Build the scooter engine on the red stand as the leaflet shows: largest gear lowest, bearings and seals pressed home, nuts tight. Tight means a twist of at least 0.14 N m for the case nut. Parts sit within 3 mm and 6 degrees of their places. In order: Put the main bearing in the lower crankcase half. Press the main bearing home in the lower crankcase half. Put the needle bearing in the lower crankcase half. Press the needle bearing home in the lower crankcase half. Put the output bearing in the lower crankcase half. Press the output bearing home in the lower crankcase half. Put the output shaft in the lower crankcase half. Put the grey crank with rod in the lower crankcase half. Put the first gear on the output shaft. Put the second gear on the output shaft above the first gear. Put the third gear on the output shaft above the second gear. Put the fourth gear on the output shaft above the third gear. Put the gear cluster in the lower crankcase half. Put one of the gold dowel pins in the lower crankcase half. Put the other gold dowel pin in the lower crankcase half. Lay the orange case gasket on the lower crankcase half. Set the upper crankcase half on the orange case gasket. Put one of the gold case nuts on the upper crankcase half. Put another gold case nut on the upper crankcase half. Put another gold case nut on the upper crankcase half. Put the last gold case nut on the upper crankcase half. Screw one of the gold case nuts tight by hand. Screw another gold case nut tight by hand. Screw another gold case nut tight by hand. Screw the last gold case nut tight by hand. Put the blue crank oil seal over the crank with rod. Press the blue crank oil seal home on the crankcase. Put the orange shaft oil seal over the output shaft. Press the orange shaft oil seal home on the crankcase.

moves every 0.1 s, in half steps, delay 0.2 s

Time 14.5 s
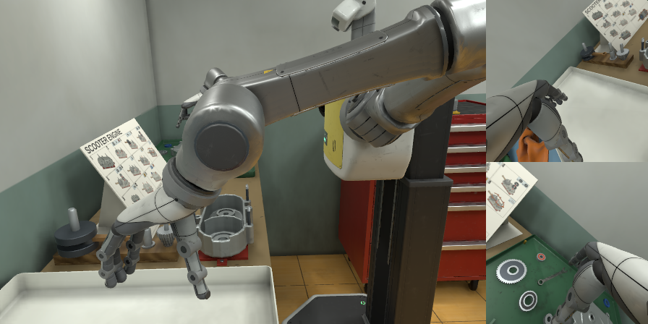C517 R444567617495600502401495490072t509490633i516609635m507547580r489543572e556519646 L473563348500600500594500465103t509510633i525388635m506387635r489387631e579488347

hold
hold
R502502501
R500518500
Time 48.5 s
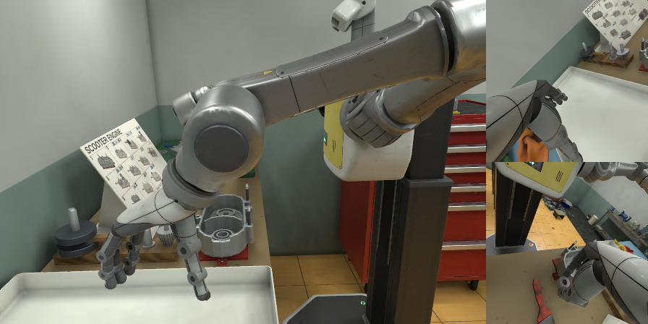C517 R478582497500600501566501425009t516533634i518568635m507549568r489546560e489550589 L473564347500600500594500465103t509510633i525388635m506387635r489387631e579488347

R526498400498474499500t505519494
R523500419500474500500t505519494
R517500438499476502500t505519494
R515504449499484502500t505519494
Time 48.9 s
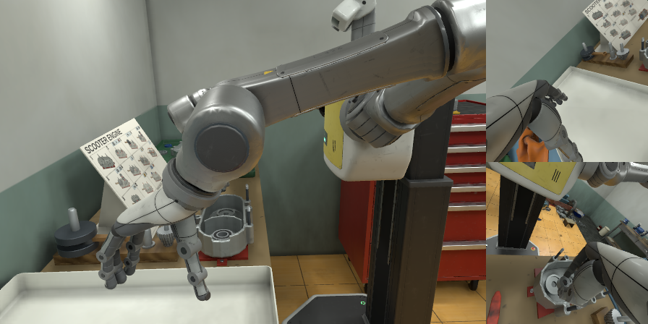C517 R483582475501600501579500439009t516533634i516568635m507549568r489546560e483549567 L473564347500600500594500465103t509510633i525388635m506387635r489387631e579488347

R514510454497492500500t505519494
R510514464499496502500t505519494
R507514477499496502500t505519494
R505508491t505519494
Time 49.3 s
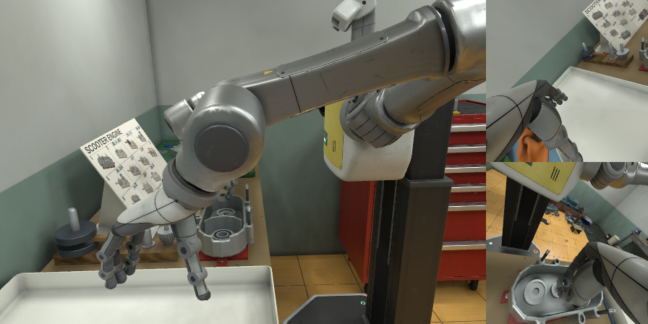C517 R485584465500600501585500447009t516533634i516568635m507549568r489546560e482549558 L473564347500600500594500465103t509510633i525388635m506387635r489387631e579488347

Rt505519494
Rt505519494
R502498501t505519494
Rt505519494
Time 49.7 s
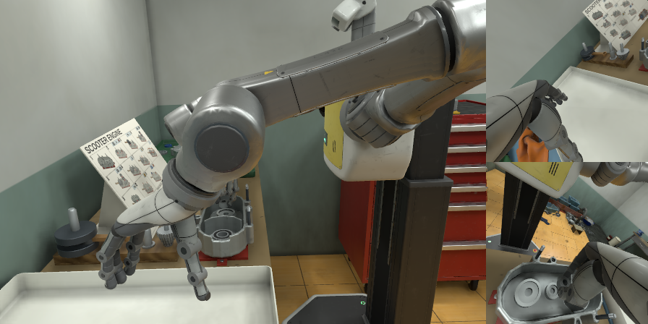C517 R486586461500600501586500449009t516533634i516568635m507549568r489546560e482550554 L473564347500600500594500465103t509510633i525388635m506387635r489387631e579488347

Rt505519494
hold
hold
hold
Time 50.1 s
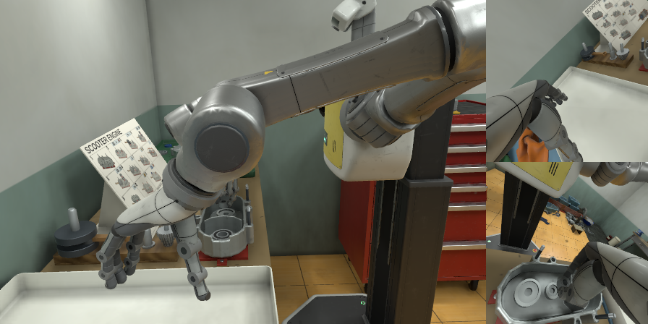C517 R486586461500600500586500449009t516533634i516568635m507549568r489546560e482550554 L473564347500600500594500465103t509510633i525388635m506387635r489387631e579488347

hold
R502498504
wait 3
R500510503
R500520503
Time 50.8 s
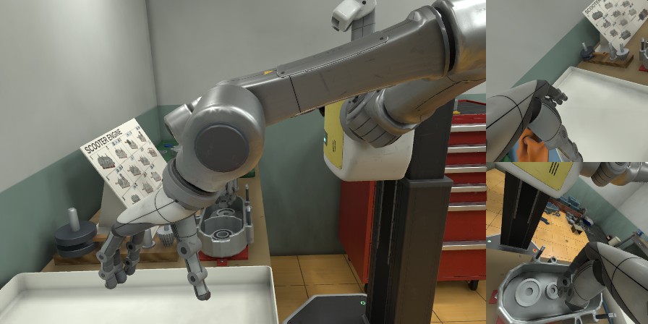C517 R486586462500600500586500449009t516533634i516568635m507549568r489546560e482550554 L473564347500600500594500465103t509510633i525388635m506387635r489387631e579488347

R500526503
R502528501
R502526501
R502522501
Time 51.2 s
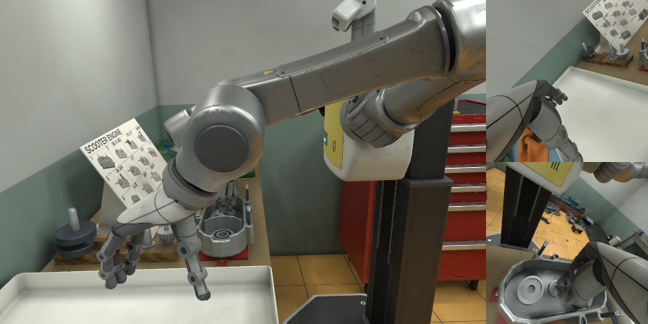C517 R486591462500600500586500449009t516533634i516568635m507549568r489546560e483553555 L473564347500600500594500465103t509510633i525388635m506387635r489387631e579488347

R503516503
R503510503
R503504503
hold
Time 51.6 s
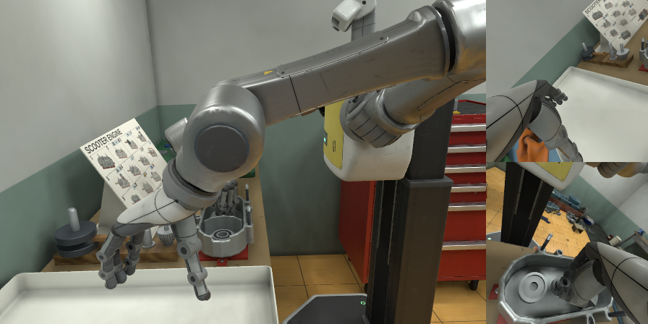C517 R486595462500600500586500449009t516533634i516568635m507549568r489546560e483555555 L473564347500600500594500465103t509510633i525388635m506387635r489387631e579488347

hold
R502498501
hold
R502502501
R502506501
R502510501
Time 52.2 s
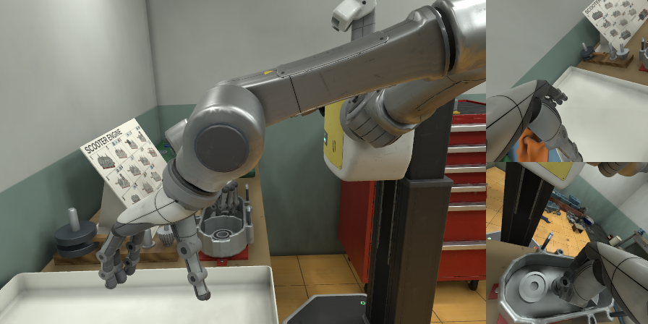C517 R486596462500600500586500449009t516533634i516568635m507549568r489546560e483556555 L473564347500600500594500465103t509510633i525388635m506387635r489387631e579488347

R502510501
R502510501
R503508503
R502498501
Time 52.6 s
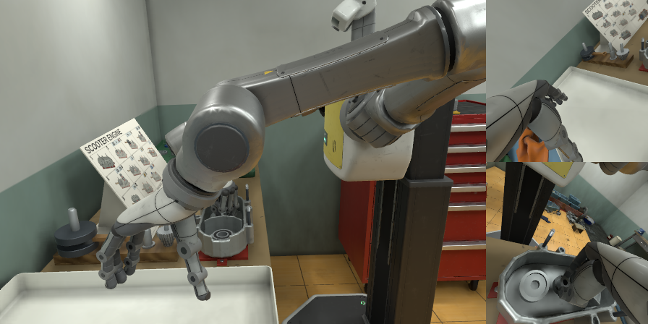C517 R486598462500600500586500449009t516533634i516568635m507549568r489546560e484557555 L473564347500600500594500465103t509510633i525388635m506387635r489387631e579488347

R500498503
R500498503
hold
hold
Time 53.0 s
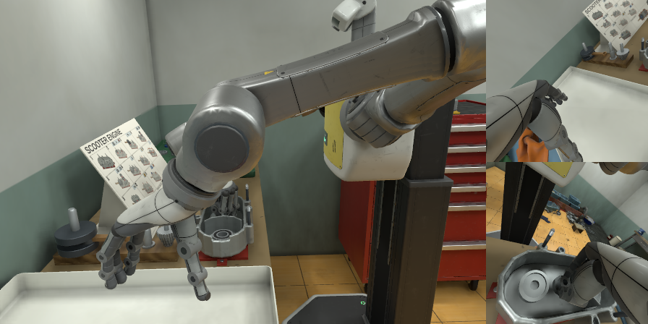C517 R486598461500600500586500449009t516533634i516569635m507549568r489546560e484557554 L473564347500600500594500465103t509510633i525388635m506387635r489387631e579488347

hold
Rt504517495i503482494
Rt502508498i501492498
R502498504t500499500i500500501
Ri500501500
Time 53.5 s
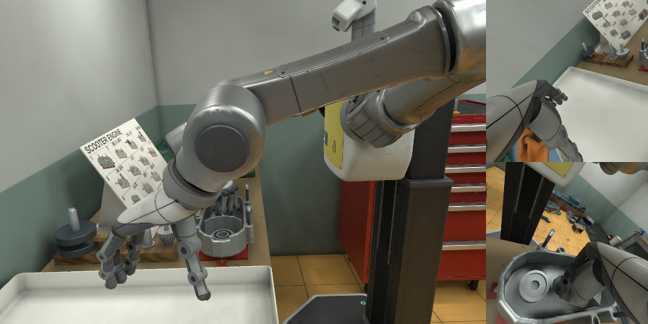C517 R486598461500600500586500449009t516533634i516569635m507549568r489546560e484557555 L473564347500600500594500465103t509510633i525388635m506387635r489387631e579488347

Rt500499500
Rt500499500i500500499
Rt500498500i500501500
R502498501t500497500i500502500
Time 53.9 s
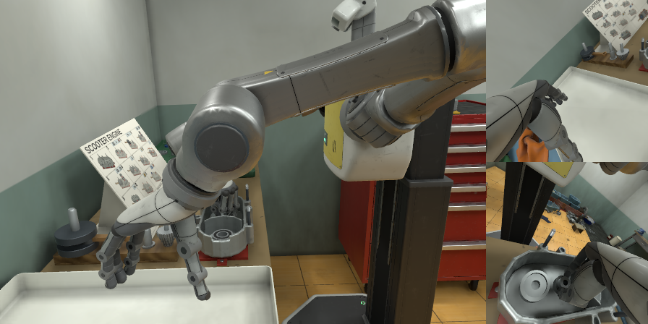C517 R486598462500600500586500449012t515531634i516571636m507549568r489546560e484557555 L473564347500600500594500465103t509510633i525388635m506387635r489387631e579488347

Rt500498500
Rm500500501r500499501
Rm500499506r500498505
R502494501r500498508
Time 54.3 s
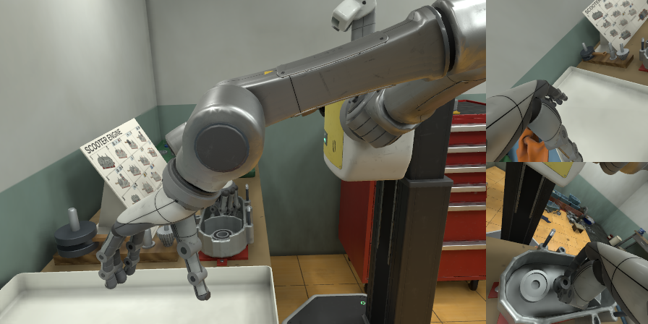C517 R486598462500600500586500449016t515529634i516573636m507549568r489546560e484557555 L473564347500600500594500465103t509510633i525388635m506387635r489387631e579488347

R502486501t500499501m500500505r500498507
R500480503m499501504r500499505
R500480503m499501504r500500503
R502486501m500500502r500500502
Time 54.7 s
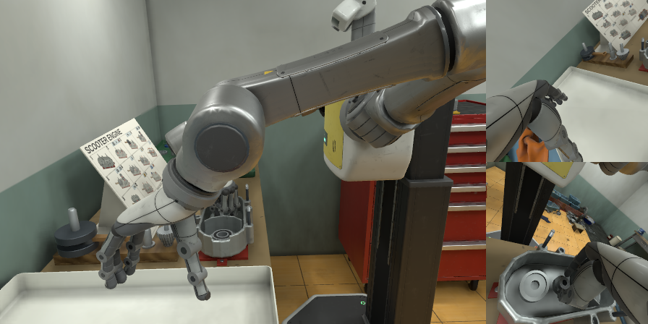C517 R486596462500600500586500449016t515528634i516574636m507548574r489543568e483556555 L473564347500600500594500465103t509510633i525388635m506387635r489387631e579488347

R502492501m500500502
Rm500500502r500500501
Rt500502500i500498500m500499503
Rt501505500i500494500
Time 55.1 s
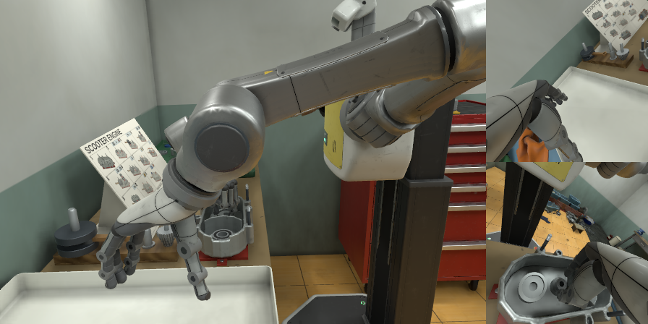C517 R485594462500600500586500449017t515528635i516574636m507548577r489543571e483555555 L473564347500600500594500465103t509510633i525388635m506387635r489387631e579488347

Rt501506500i500494500
Rt501505500i500493500m500500501
Rt501505500i501493500
Rt501505500i501493500
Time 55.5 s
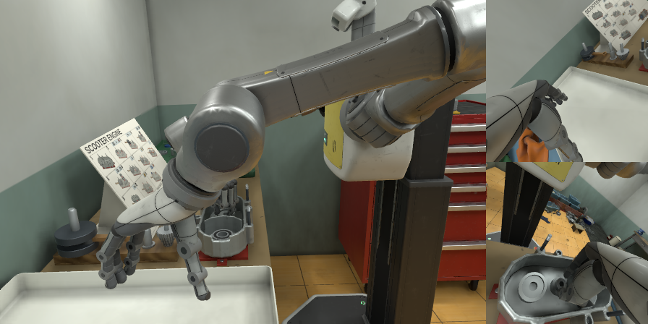C517 R485594462500600500586500449008t516533635i516568636m507547580r489543571e483555555 L473564347500600500594500465103t509510633i525388635m506387635r489387631e579488347

Rt501505500
Rt501504499i501494499
Rt500502500i500500499
Ri500501500
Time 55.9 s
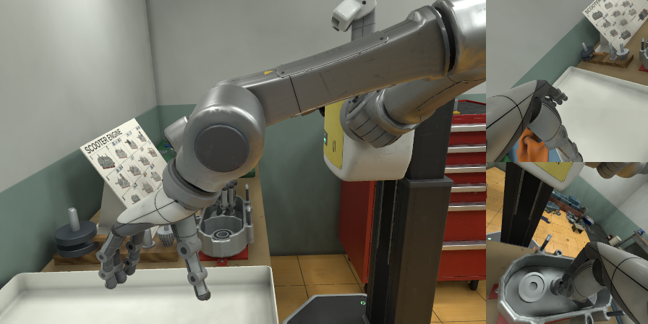C517 R485594462500600500586500449000t517539635i517561636m507547580r489543571e483555555 L473564347500600500594500465103t509510633i525388635m506387635r489387631e579488347

hold
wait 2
R503500503
R503506503
R502510501
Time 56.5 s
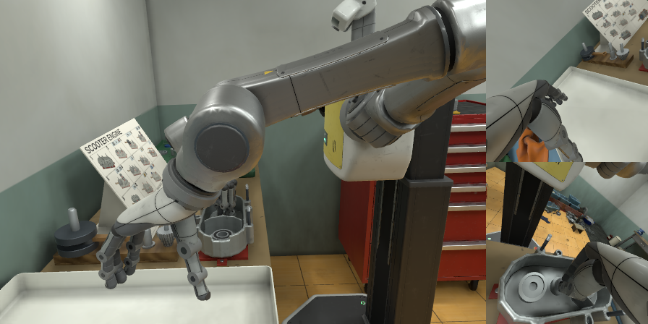C517 R485594462500600500586500449000t517540635i518561636m507547580r489543571e483555555 L473564347500600500594500465103t509510633i525388635m506387635r489387631e579488347

R502512501
R502514501
R500518503
R497522503500500500500i499501500
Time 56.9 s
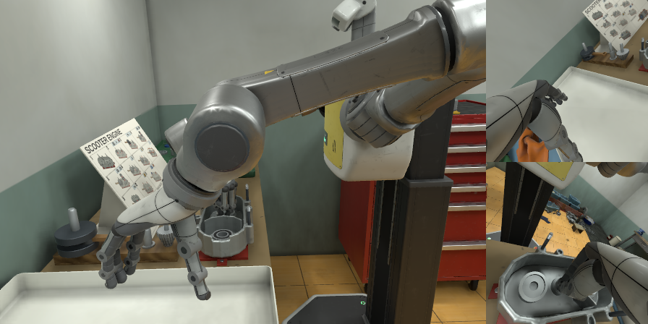C517 R486596462500600500586500449000t517540635i518560636m507547580r489543571e483556555 L473564347500600500594500465103t509510633i525388635m506387635r489387631e579488347

R497528503
R497530503
R497532503i499503501
hold
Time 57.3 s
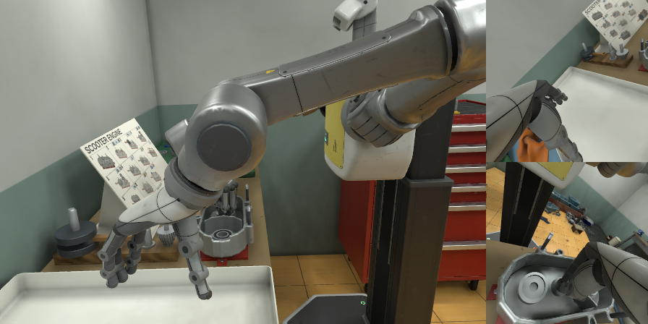C517 R486596461501600499586499449000t517539635i518559635m507547580r489543571e484557554 L473563348500600500594500465103t509510633i525388635m506387635r489387631e579488347

Ri499505502
Rt500502499
Ri498506502
Ri498507503
R499498502500500500500i498508502
R497494503500500503500t501507498i500499500m500500499r500500499
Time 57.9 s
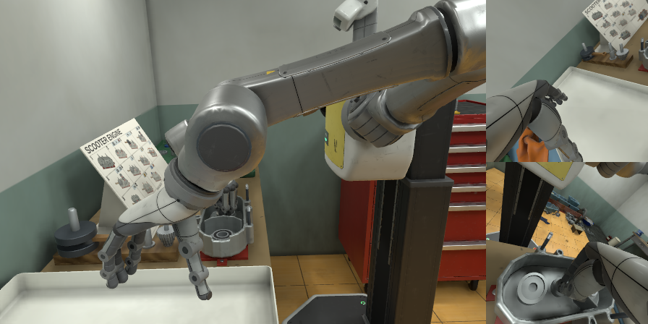C517 R486596461501600499586499449000t517539634i518558634m507547580r489543571e484557554 L473564347500600500594500465103t509510633i525388635m506387635r489387631e579488347

R500482503500502503500t500507498m500500498
R503448505502510504500t499495500i500503499m500500499
R505418504500516503500t496479502i499520501m500500501
R504398501499522502500t495472501i498527501r500500501
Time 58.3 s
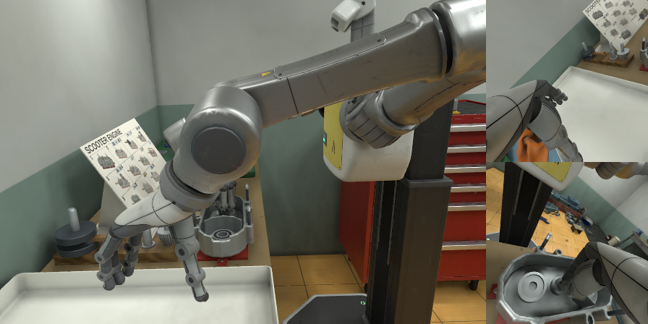C517 R485592462501600500584500446000t517543633i518560635m507547579r489543570e483554555 L473564347500600500594500465103t509510633i525388635m506387635r489387631e579488347

R502390501500524500500i499520500
R499386504500524500500
R498390511500524500500
R488396529498524499500e493436529
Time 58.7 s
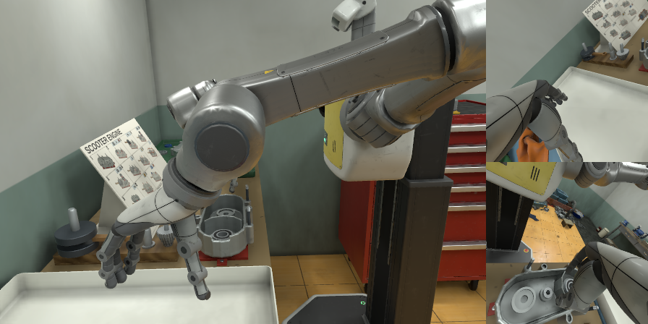C517 R485569462499600500574500433034t513516634i516586635m507547580r489543571e480543558 L473564347500600500594500465103t509510633i525388635m506387635r489387631e579488347

R478408547498524499500t500499500
R466430563500524500500
R462456571500528500500
R462478568500532500500
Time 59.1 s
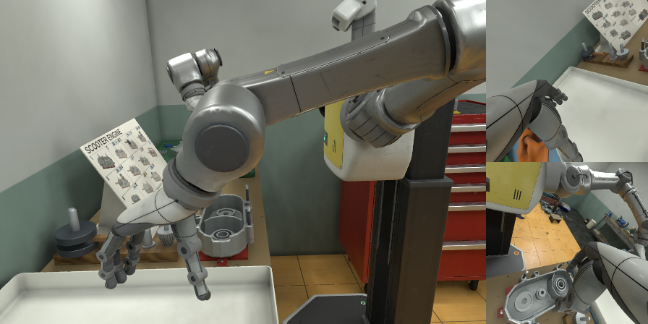C517 R482552468499600499563500423035t513515634i516587635m507547580r489543571e480533564 L473564347500600500594500465103t509510633i525388635m506387635r489387631e579488347

R461490569500534500500
R454496580501532498500
R448498593500530500500
R446498599500526500500
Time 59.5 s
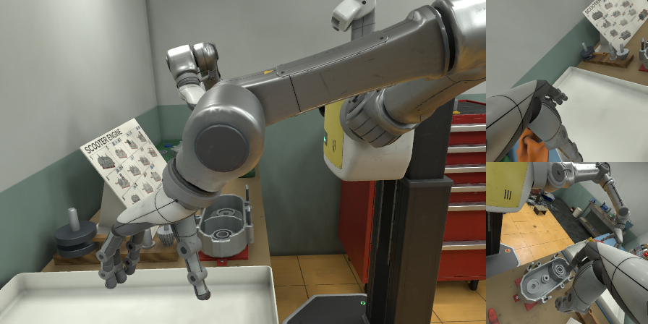C517 R472547485500600500541500409036t513515634i516587635m507547580r489543571e484530583 L473564347500600500594500465103t509510633i525388635m506387635r489387631e579488347

R446498599500526500500
R444498597502526501500
R444498597502526501500e536494563
R443498599502526501500e535492557
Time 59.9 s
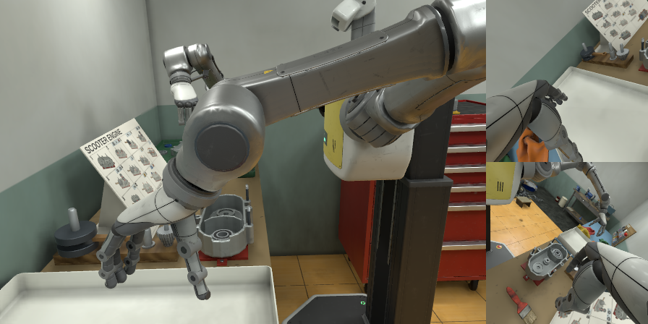C517 R460547506500600499522499403036t513515634i516587635m507547580r489543571e491531599 L473564348500600500594500465103t509510633i525388635m506387635r489387631e579488347

R443496599502526501500e533492550
R444498597500526500500
R444498597500528500500
R446498599502528501500
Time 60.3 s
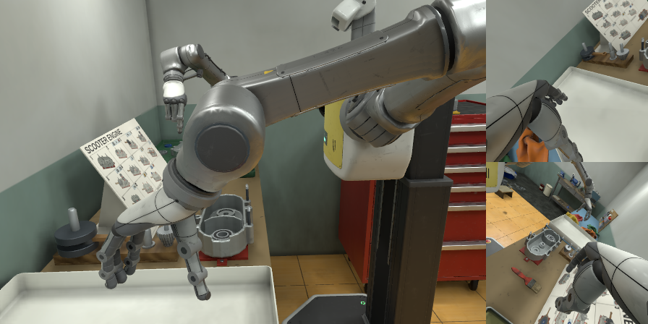C517 R448547526500600499503499400036t513515634i516587635m507547580r489543571e499530610 L473564347500600500594500465103t509510633i525388635m506387635r489387631e579488347

R446496599502526501500
R446496599502526501500
R444498597502526501500
R444498597502526501500
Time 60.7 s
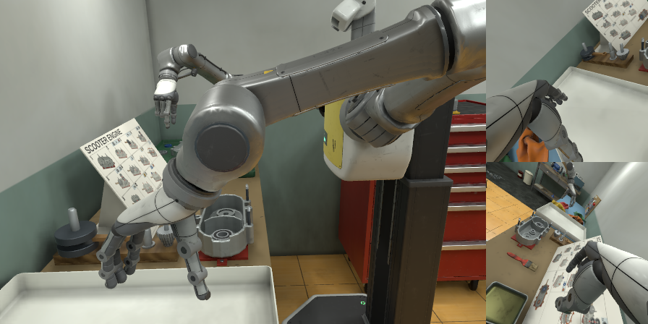C517 R437546544499600499486499401036t513515634i516587635m507547580r489543571e503529616 L473564347500600500594500465103t509510633i525388635m506387635r489387631e579488347

R444498597502526501500
R444498597502528501500e503486505
R446498596502528501500e497484500
R448498590502530501500e495486496
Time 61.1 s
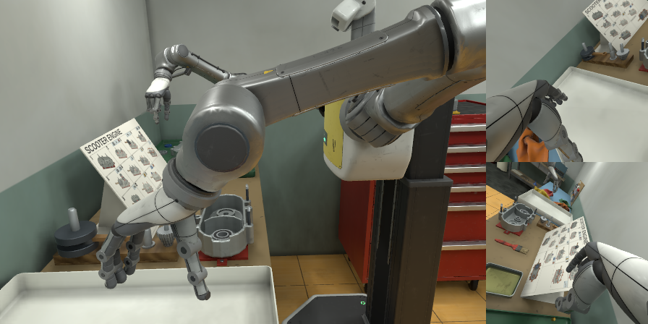C517 R425546565500600500467500405036t513515634i516587635m507547580r489543571e506527619 L473564347500600500594500465103t509510633i525388635m506387635r489387631e579488347

R453500581500532503500
R458506572500534503500
R462518565502534501500
R462542565502530501500
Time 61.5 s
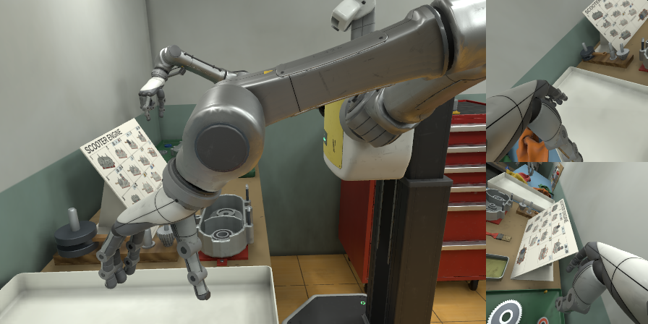C517 R413547585500600500445499417036t513515634i516587635m507547580r489543571e506525619 L473564348500600500594500465103t509510633i525388635m506387635r489387631e579488347

R463566564502526501500
R472590547502524501500
R482604527502522501500
R494608510500522503500e515552513
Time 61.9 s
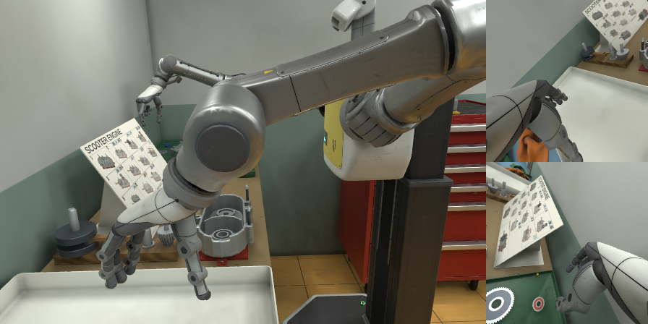C517 R406557597500600500431500428036t513515634i516587635m507547580r489543571e506527619 L473564348500600500594500465103t509510633i525388635m506387635r489387631e579488347

R499604502500522503500
R501594498502522501500
R503582497502520501500
R503566497500516503500
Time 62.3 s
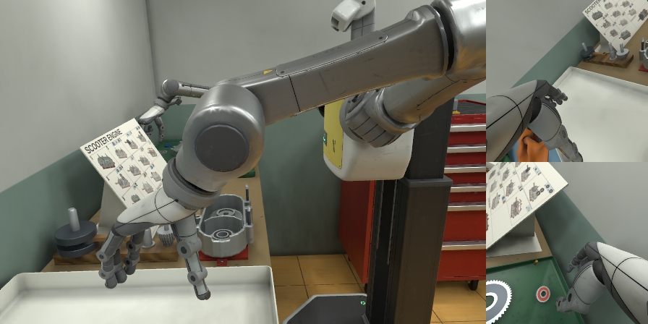C517 R404581599500600500419500442036t513515634i516587635m507547580r489543571e510540622 L473563348500600500594500465103t509510633i525388635m506387635r489387631e579488347

R501552498499512502500
R502536501500508500500
R502524501500506500500
R503512500
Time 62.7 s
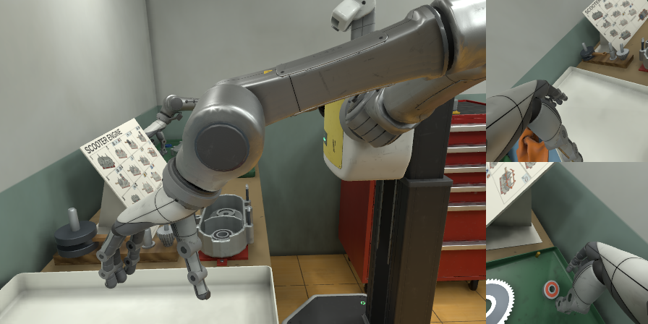C517 R404592599499600500414500449036t513515634i516587635m507547580r489543571e512545622 L473564348500600500594500465103t509510633i525388635m506387635r489387631e579488347

hold
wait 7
R501498498
hold
hold
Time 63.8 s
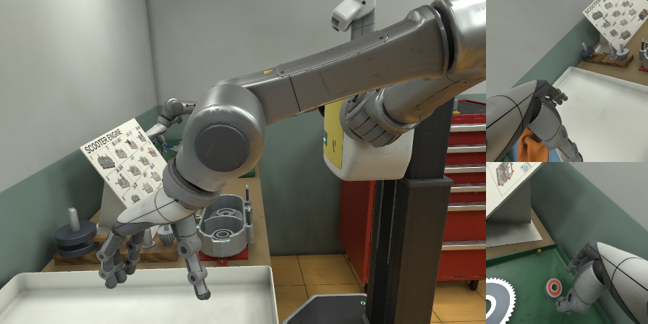C517 R405595599499600500413500451036t513515634i516587635m507547580r489543571e513547622 L473564348500600500594500465103t509510633i525388635m506387635r489387631e579488347

hold
R504510498
R505524497
R504532498
R503532500
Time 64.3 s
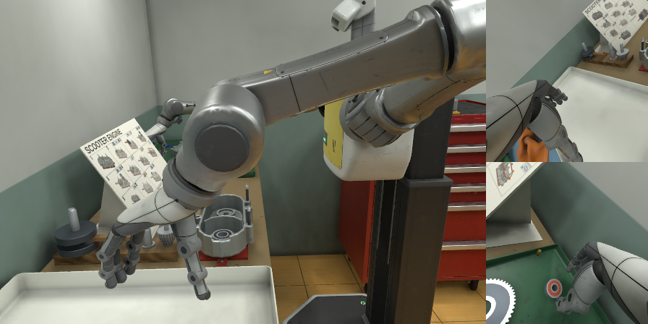C517 R405595598499600501413500451036t513515634i516587635m507547580r489543571e513548622 L473564348500600500594500465103t509510633i525388635m506387635r489387631e579488347

R504530501
R504524501
R502518501
R502512501t500501500i500498500
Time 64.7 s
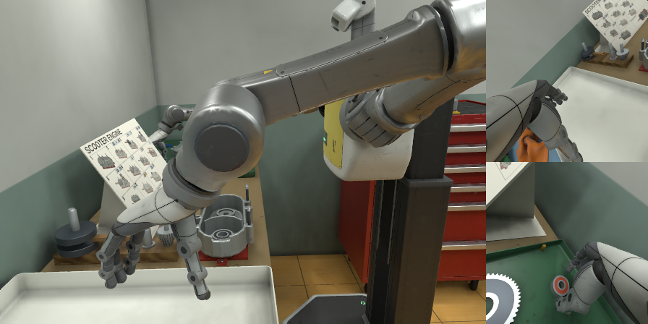C517 R405603598500600500413500451036t513515634i516587635m507547580r489543571e514552621 L473564348500600500594500465103t509510633i525388635m506387635r489387631e579488347

R503506500t500504500i500495500
Ri500495500
Ri500495500
Rt500503500i500495500
